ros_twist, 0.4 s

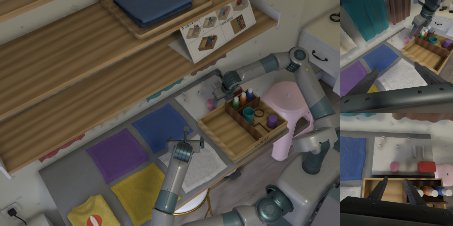R 644 -99 119, 33 -8 -94, -24 -97 0, 61. L 532 244 230, 51 -50 -70, -70 -71 0, 128. Base. Camera -200 830 1588, 52 -36 -78, -66 -75 -8

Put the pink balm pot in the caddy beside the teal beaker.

right_twist: {linear: {x: 0.113, y: -0.004, z: -0.090}, angular: {x: 0.00, y: 0.00, z: 0.24}}
right_gripper: {position: 0.061}
left_twist: {linear: {x: 0.000, y: 0.000, z: 0.000}, angular: {x: 0.00, y: 0.00, z: 0.00}}
left_gripper: {position: 0.128}
cmd_vel: {linear: {x: 0.000, y: 0.000}, angular: {z: 0.000}}
